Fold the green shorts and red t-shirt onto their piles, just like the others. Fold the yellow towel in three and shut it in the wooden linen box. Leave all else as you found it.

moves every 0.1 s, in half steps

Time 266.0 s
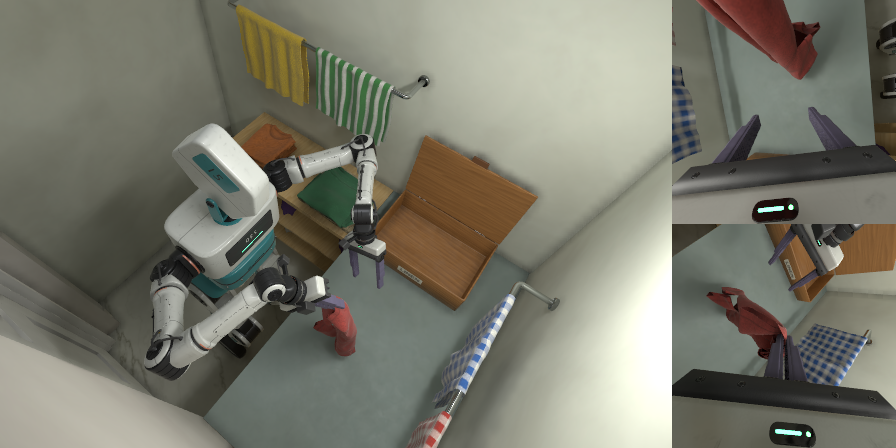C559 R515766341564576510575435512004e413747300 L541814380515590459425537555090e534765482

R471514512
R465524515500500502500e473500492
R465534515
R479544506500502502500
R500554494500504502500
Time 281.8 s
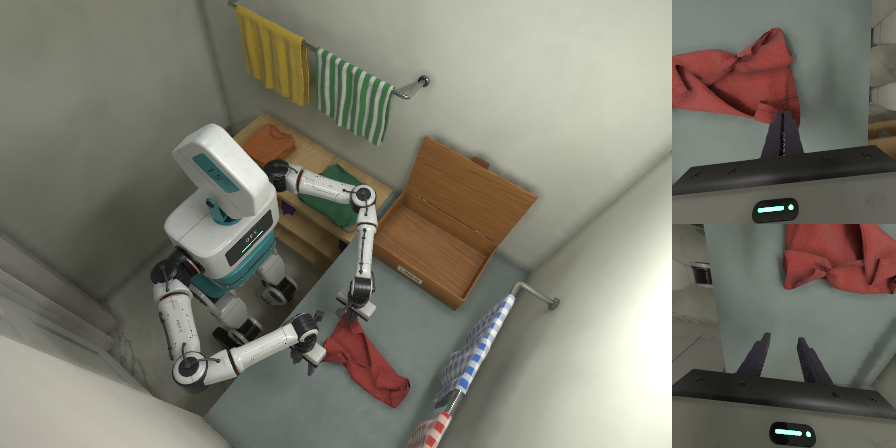C559 R489838314497598481580491441050e423769296 L530858361495600493420500560004e535780440

L530490549e512492547
L530496549
L530500549
L530502549
L530506549
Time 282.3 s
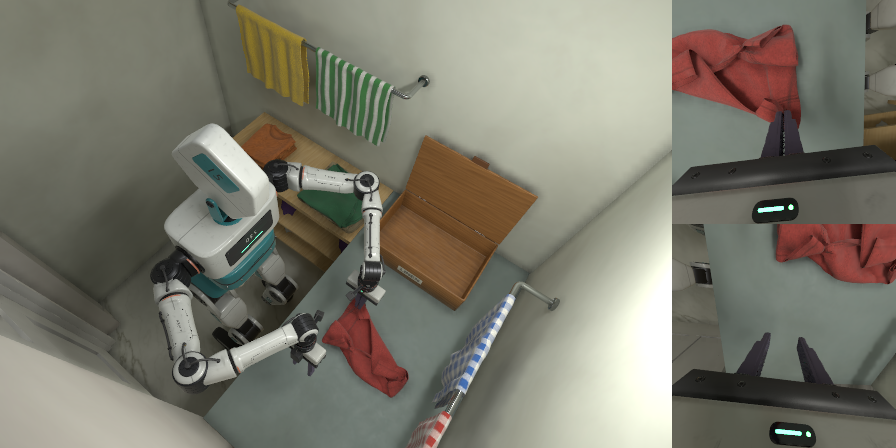C559 R489838314497598481580491441050e423769296 L538857374494600493420500560004e538779453

L530508549502500500500
L528512548
L528514546e501498540
L528518546
L528518544
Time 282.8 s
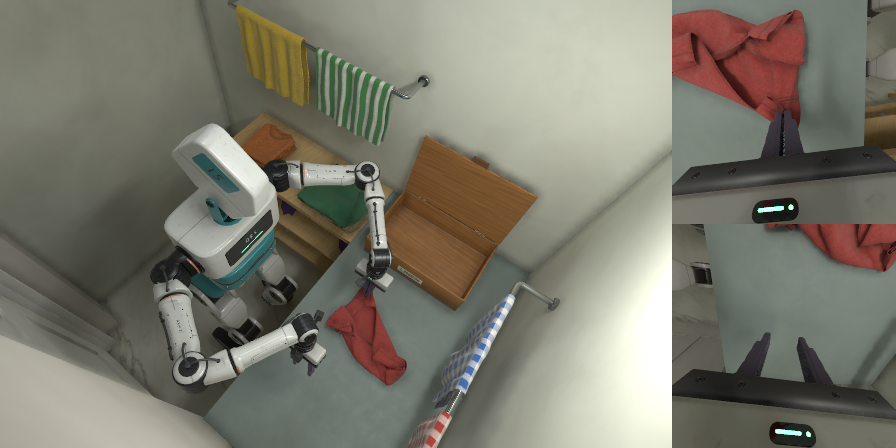C559 R489838314497598481580491441050e423769296 L546861388494600494420499560004e538780465

L528522544
L527524540
L521524534
L518520526
L512514519
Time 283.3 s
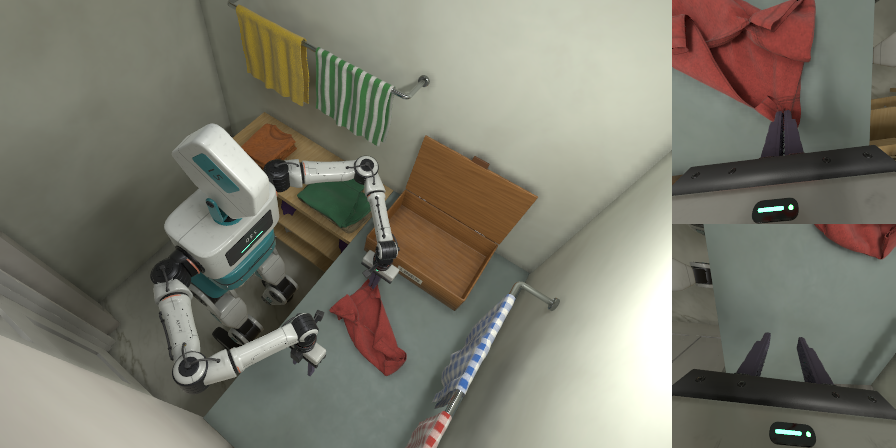C559 R489838314497598481580491441050e423769296 L552866397494600494420499560004e538783473

L505508510
L502502504
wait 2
L500500500
R502500502
R503500508
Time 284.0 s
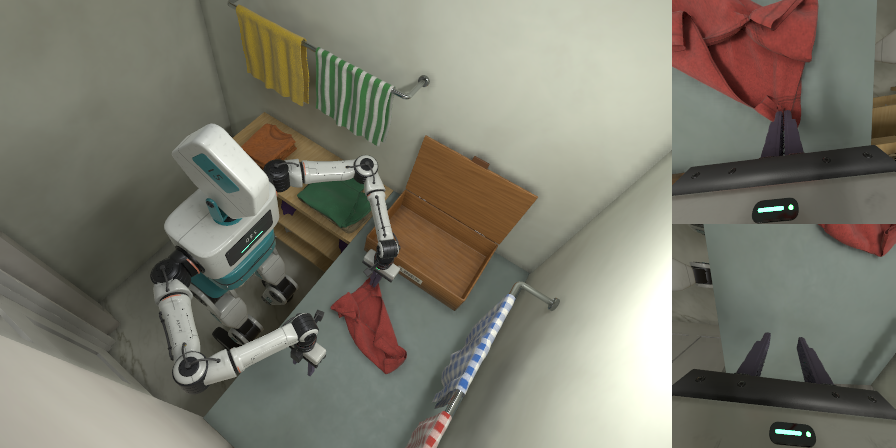C559 R489838314497598481580491441050e423769296 L553868399494600494420499560004e538783474

R509500519502500500500
R515502531504500498500
R522502544506500498500
R527502556508500499500
R533504567510500497497
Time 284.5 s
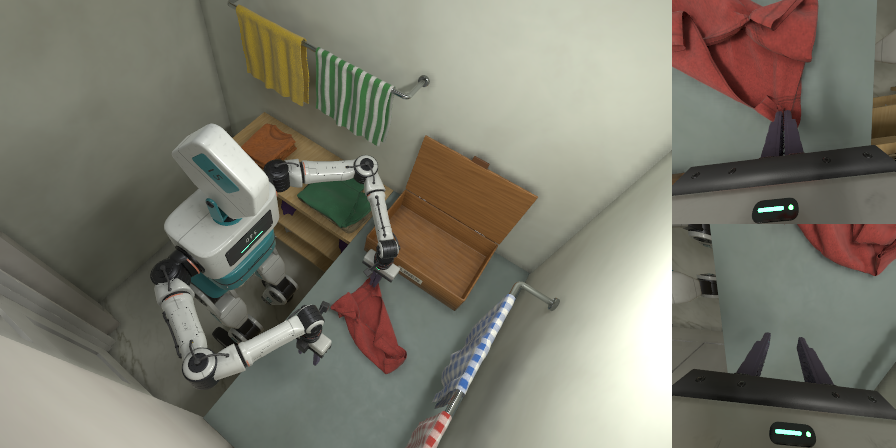C559 R493838322498599484580492440050e429770299 L553868399494600494420499560004e538783474

R536508571512498497500
R536508571512498497500
R536510571512500495500
R536512571512500495500
R538514569512500495500
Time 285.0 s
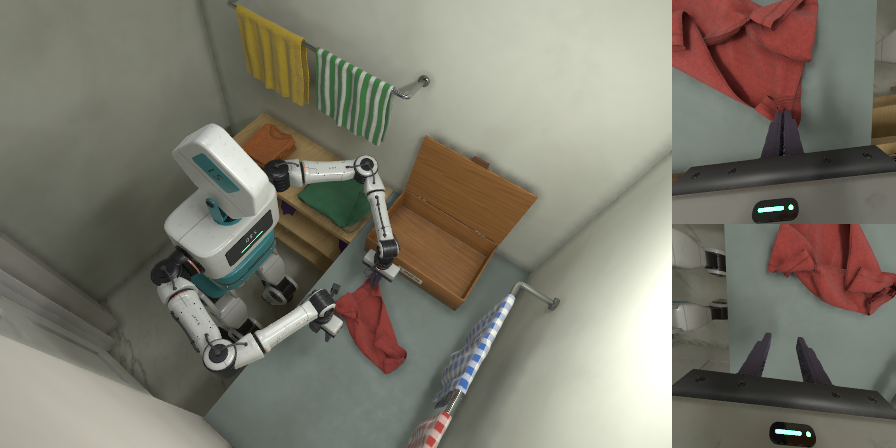C559 R504841343501600496580497440047e440773306 L553868399494600494420499560004e538783474

R538514569512498495500
R538516569512498495500
R537524567512500495496
R535532561510500495500
R532538551506500495500
